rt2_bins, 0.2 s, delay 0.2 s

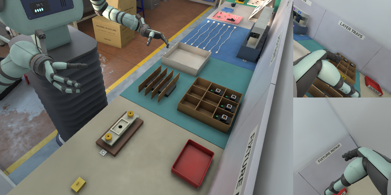R 430 -128 344, 70 70 -12, 71 -70 3, 81, tips 13 -10 103, 18 89 104, 3 90 105. L 338 347 221, 70 -68 -23, -69 -72 5, 81, tips 13 10 103, 18 -89 104, 3 -89 105. Base. Camera 817 -309 657, -45 55 -71, 75 66 3

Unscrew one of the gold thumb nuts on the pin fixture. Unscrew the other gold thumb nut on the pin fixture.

0 128 128 128 128 128 128 0 128 128 128 128 128 128 128 128 128 128 128 128 128 128 128 58 128 128 128 125 128 128 129 156 102 128 128 128
